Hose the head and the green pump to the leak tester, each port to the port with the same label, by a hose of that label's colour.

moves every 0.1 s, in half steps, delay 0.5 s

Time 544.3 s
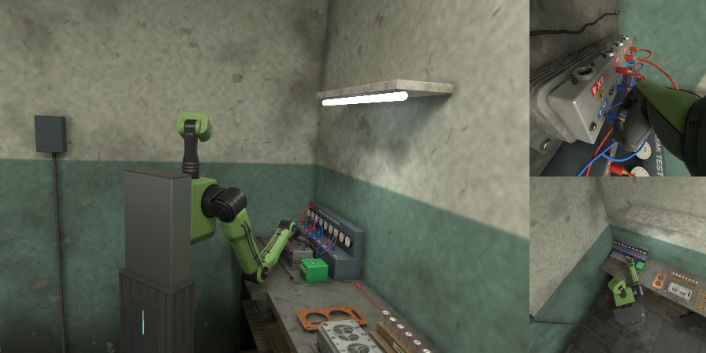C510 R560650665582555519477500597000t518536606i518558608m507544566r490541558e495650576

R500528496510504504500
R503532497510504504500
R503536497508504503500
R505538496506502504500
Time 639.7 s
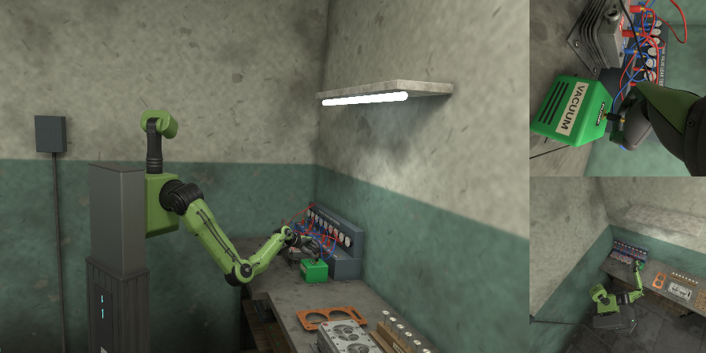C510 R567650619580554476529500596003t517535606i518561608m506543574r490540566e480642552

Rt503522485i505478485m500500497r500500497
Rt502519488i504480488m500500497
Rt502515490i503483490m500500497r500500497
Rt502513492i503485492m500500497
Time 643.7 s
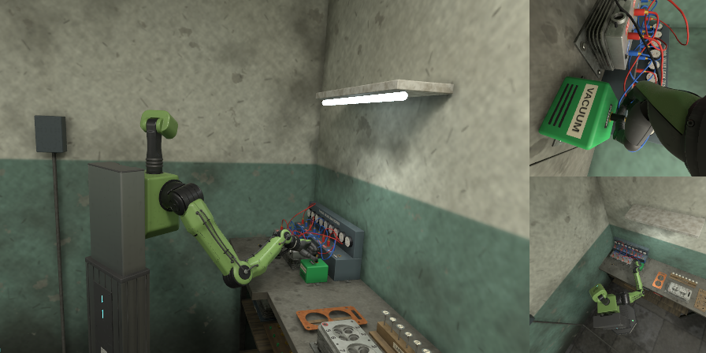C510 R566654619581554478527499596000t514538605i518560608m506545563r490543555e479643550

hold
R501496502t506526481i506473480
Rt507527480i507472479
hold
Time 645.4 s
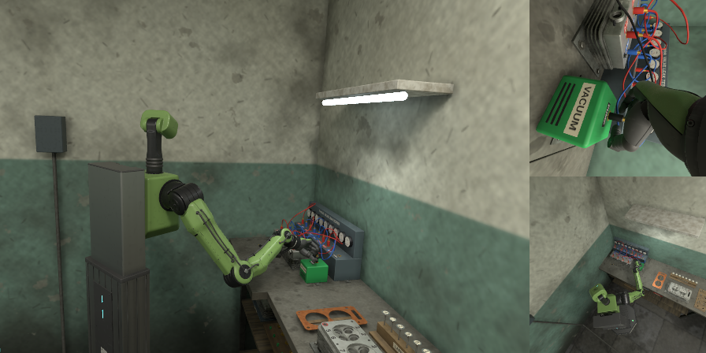C510 R566653619581554477528500596016t517525607i517569608m506544573r490540567e479642551

R462468513501500504500r500500498
R456460515506502504500
R445468524516506513500
R429492532531512524500r500500499
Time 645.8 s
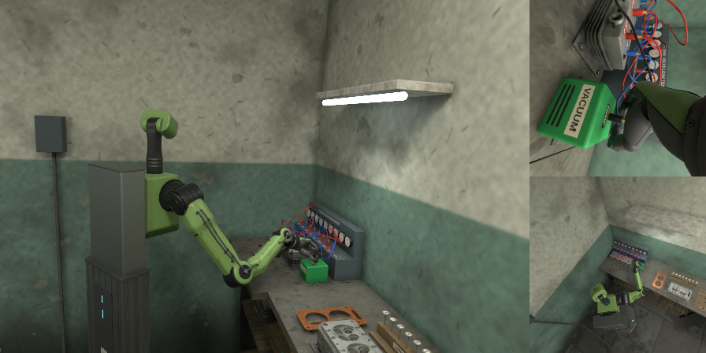C510 R565652620581555478527500596015t517526607i517568608m506543574r490540569e479643551

R419514539543516532500
R419530539546518535500
R418526543543518539500
R418510554542518541500
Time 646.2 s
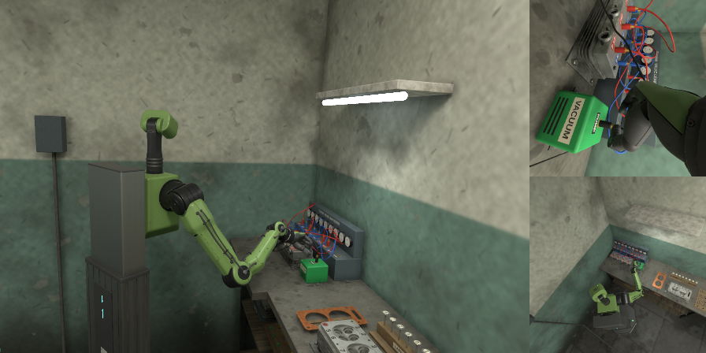C510 R556646623578559480528496596014t517526607i517568608m506543574r490540567e477644552

R430500558534516538500
R455500550523514530500
R481502533512508519500
R493502516506504509500
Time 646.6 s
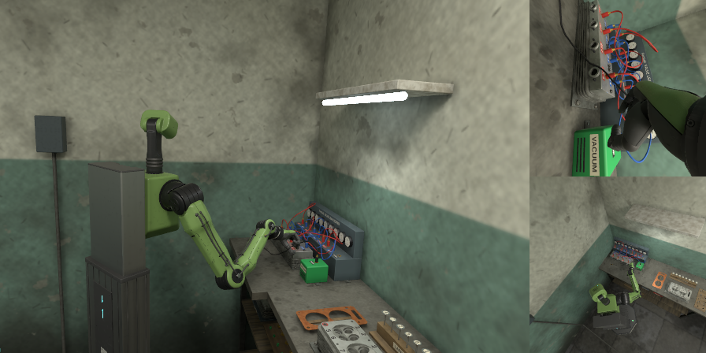C510 R539650631559580493543476587014t517526607i517568608m506543574r490540566e469649557

hold
hold
R500500500
hold
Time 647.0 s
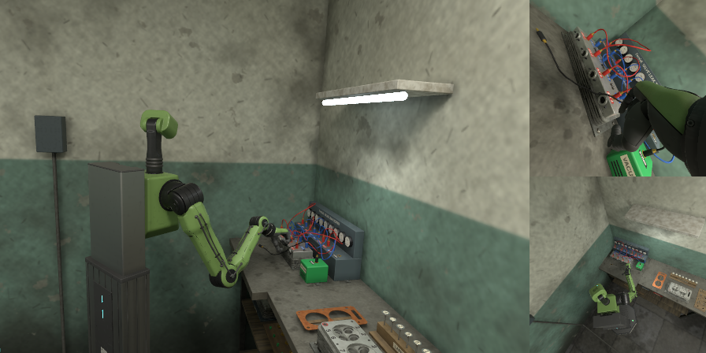C510 R528651641540591504556472578014t517526607i517568608m506543574r490540566e464651567

hold
R502502499
hold
R500502500
hold
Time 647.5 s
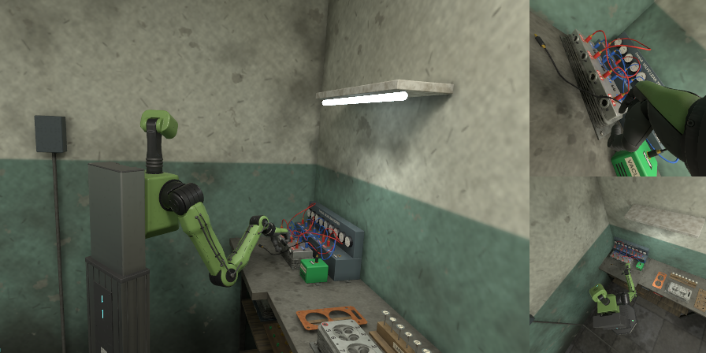C510 R528651642539592504557472577014t517526607i517568608m506543574r490540566e464652567

hold
B500500501
B500500511
B500500529
R499500503 B500500547
B500500555
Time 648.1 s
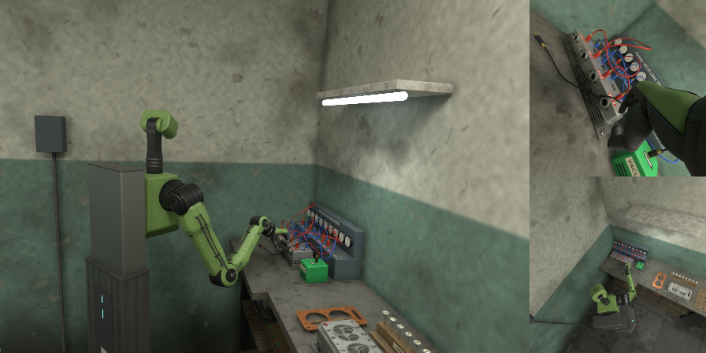C510 R528651642540592504557472577014t517526607i517568608m506543574r490540566e464652567

R499500503 B500500552
R500500500500500500500 B500500540
B500500520
hold
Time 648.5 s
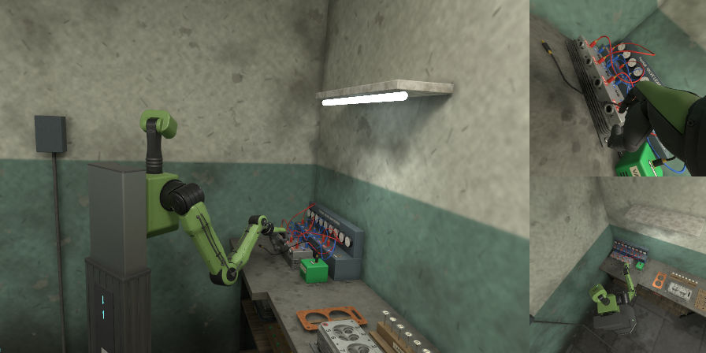C510 R523651652539592507552472581014t517526607i517568608m506543574r490540566e464652573

R501500497
hold
hold
hold
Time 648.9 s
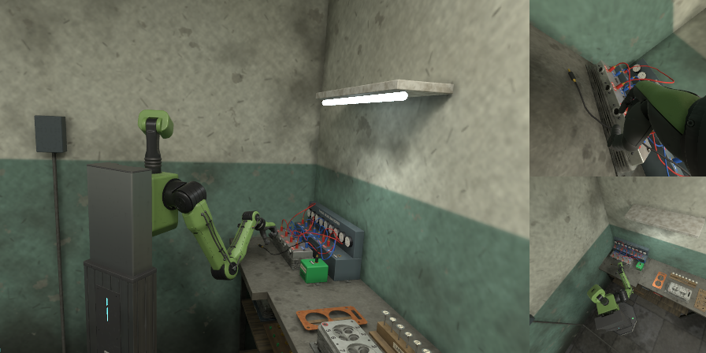C510 R512652668538592512542472586014t517526607i517568608m506543574r490540566e463652582

R497504514504506511500
R490510530507512523500
R476530544510518537500
R462548550511524545500
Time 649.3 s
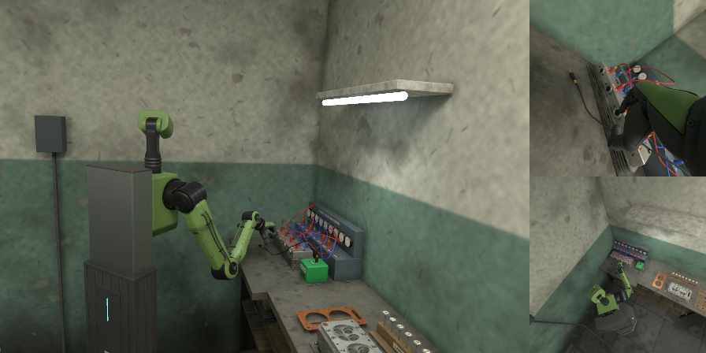C510 R513652667538592512542472586014t517526607i517568608m506543574r490540566e463652581

R452560551513526549500
R456554556515528548500
R473534569518532545500
R496510581521534541500
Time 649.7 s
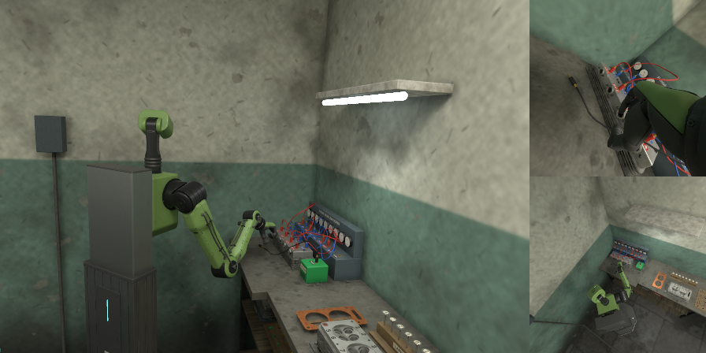C510 R510654672526596513552475581014t517526607i517568608m506543574r490540566e461651587

R521496591522534534500
R536498587520532529500
R533512556513522516500
R518526523507510506500
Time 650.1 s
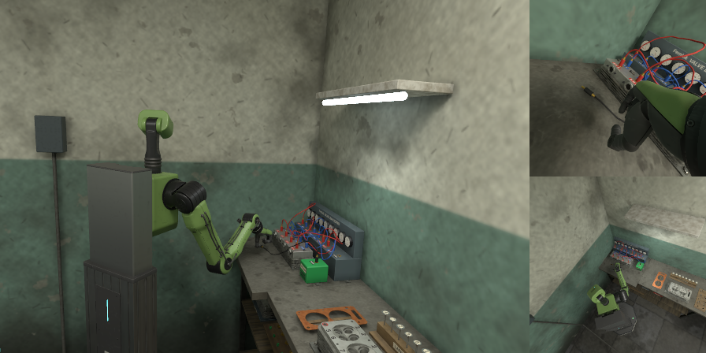C510 R501665684496598521574489566014t517526607i517568608m506543574r490540566e456650596

R506524504
R502510499502502499500
R502502499
hold
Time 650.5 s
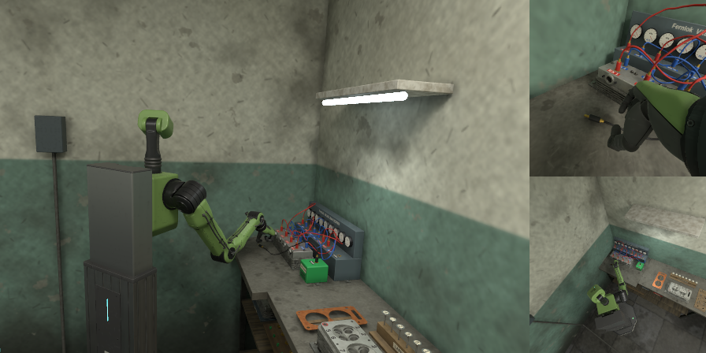C510 R505665701482592535588498548014t517526607i517568608m506543574r490540566e459643608

hold
hold
hold
hold
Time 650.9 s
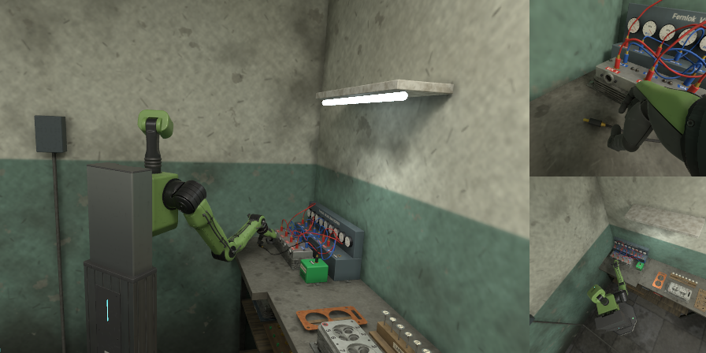C510 R506668702482591537588498547014t517526607i517568608m506543574r490540566e459643608

hold
R497498499500500500500
hold
R498500501
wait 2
R497474493
R491456482497500499500
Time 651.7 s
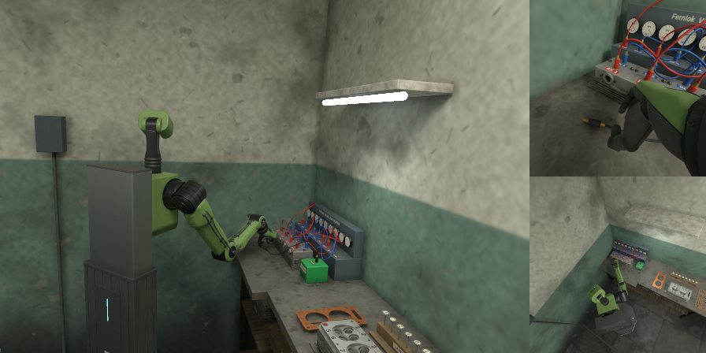C510 R506668702483591537588498547014t517526607i517568608m506543574r490540566e459643608

R476472451492500501500
R464506420488500503500
R471522400487504501500
R492516398490508497500
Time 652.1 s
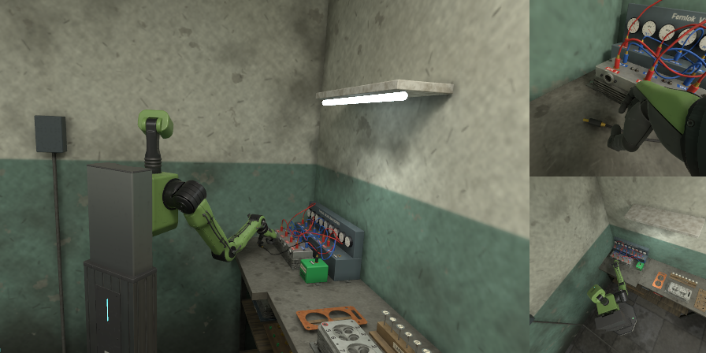C510 R506667701482591537588498547014t517526607i517568608m506543574r490540566e459643608

R532494412493514492500
R566476429492518490500
R588482439493520488500
R586502445494518490500
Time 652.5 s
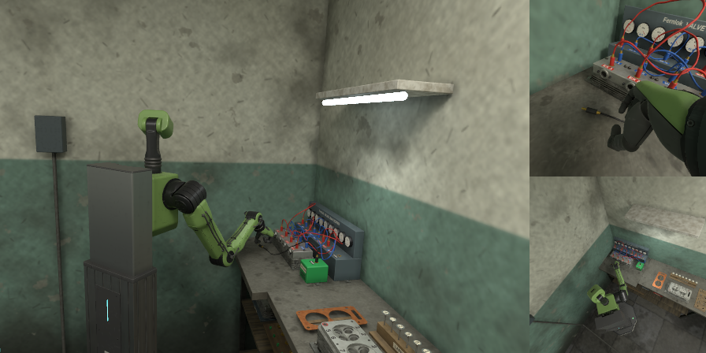C510 R501665687482593532589501546014t517526607i517568608m506543574r490540566e457649599

R557524460495512493500
R526532479
R508528493
hold
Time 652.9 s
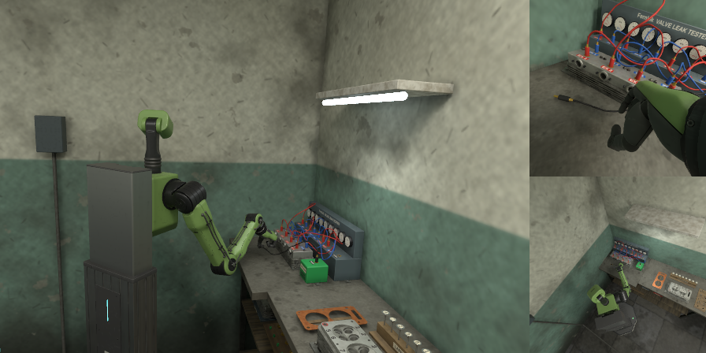C510 R512662671492596528593497536014t517526607i517568608m506543574r490540566e464650587

hold
hold
R488478492501504502500
R477464479502510506500
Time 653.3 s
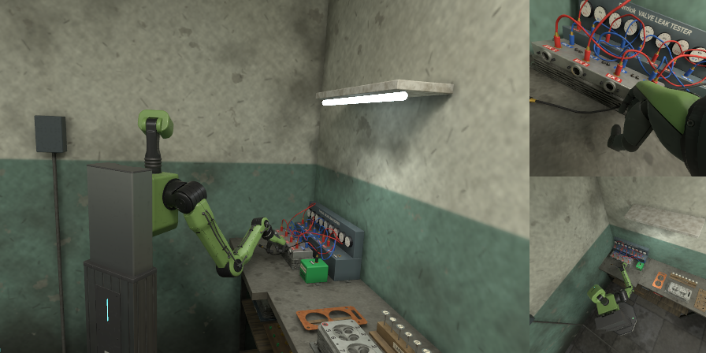C510 R519668666496596527595495531014t517526607i517568608m506543574r490540566e468649582

R460486447504522511500
R457522414506532515500
R495520395507538508500
R543492397509542494500
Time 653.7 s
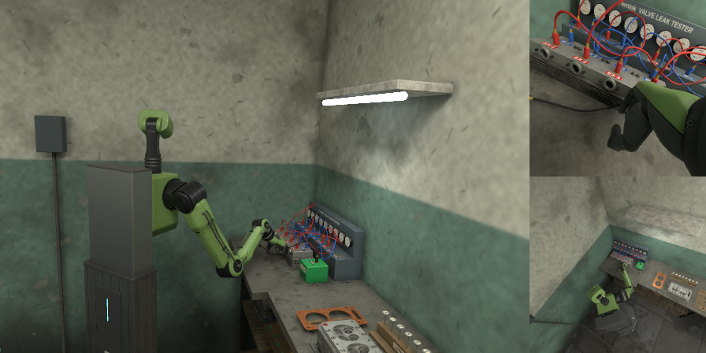C510 R519667665496596527595496530014t517526607i517568608m506543574r490540566e468649582

R577468405506542489500
R581460416506542487500
R562472433503536492500
R535490447501528497500
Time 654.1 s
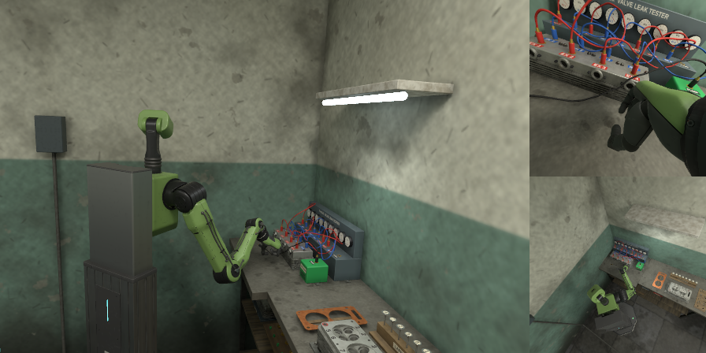C510 R513667650495595532599502510014t517526607i517568608m506543574r490540566e467651568

R514502471498516501500
R504500490
R501500497500502500500
hold
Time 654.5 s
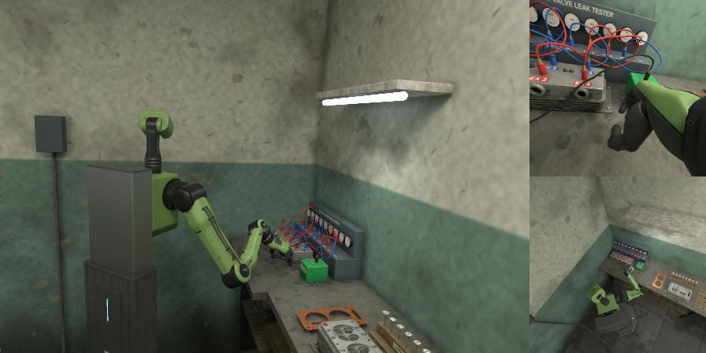C510 R528661633512593535598494482014t517526607i517568608m506543574r490540566e479643553

R500500500500500500500
B500500501
B499500507
B498500520
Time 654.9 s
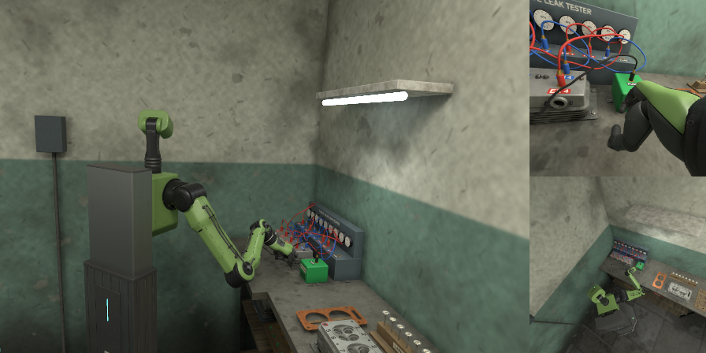C510 R530661629515593534597494475014t517526607i517568608m506543574r490540566e480641551

B496500535
R499498503 B494500549
B492500560
R498500501 B492499569
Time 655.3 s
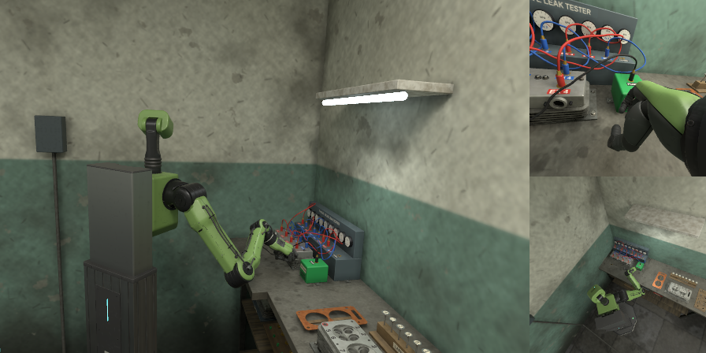C510 R530661630514593534597494475014t517526607i517568608m506543574r490540566e480641551

R498500501 B491499575
B491499578
B490499578
B491499576
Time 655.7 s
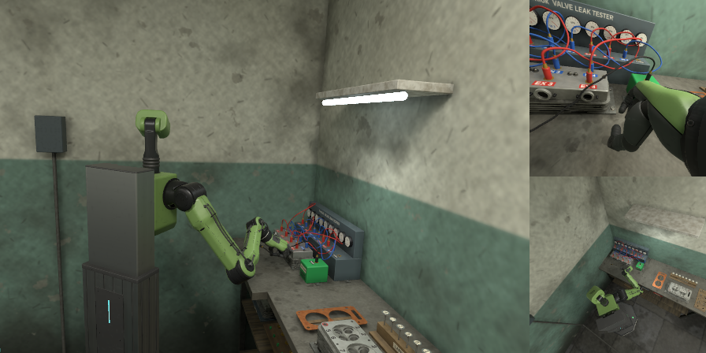C510 R520661646510593536599494487014t517526607i517568608m506543574r490540566e481642561

B491499570
B492500562
B494500552
B496500540
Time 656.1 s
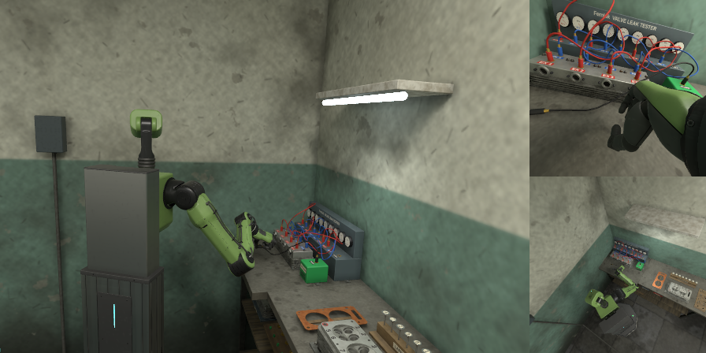C510 R499661670502593537599495509014t517526607i517568608m506543574r490540566e479642579

R500500500 B497500526
hold
R501500497
hold
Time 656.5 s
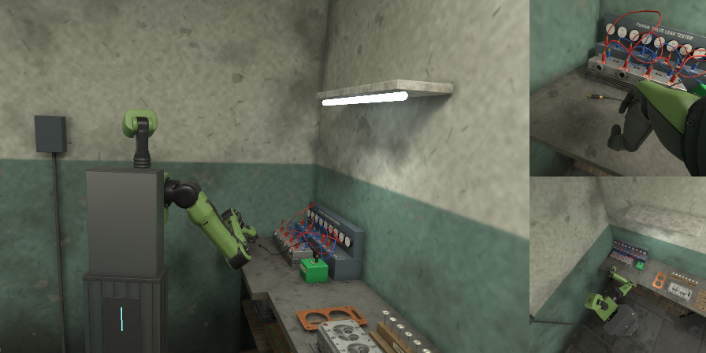C510 R478661686495593537596494527014t517526607i517568608m506543574r490540566e475642593

hold
hold
R519502488503512501500
R540504476505526502500
